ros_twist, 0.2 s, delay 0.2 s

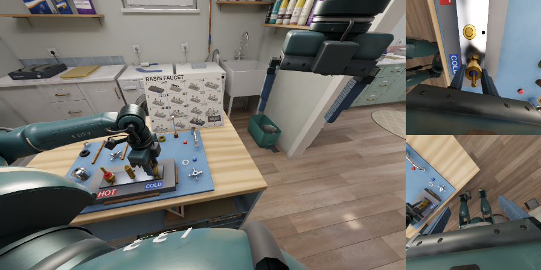R 387 -66 358, 0 0 -100, 0 -100 0, 110. L 324 295 87, 0 0 -100, 96 27 0, 35. Base. Camera 109 28 493, 71 25 -66, 33 -94 0

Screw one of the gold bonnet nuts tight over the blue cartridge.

right_twist: {linear: {x: 0.000, y: 0.000, z: 0.000}, angular: {x: 0.00, y: 0.00, z: 0.00}}
right_gripper: {position: 0.110}
left_twist: {linear: {x: 0.000, y: 0.000, z: 0.000}, angular: {x: 0.00, y: -0.03, z: -1.94}}
left_gripper: {position: 0.025}
cmd_vel: {linear: {x: 0.000, y: 0.000}, angular: {z: 0.00}}
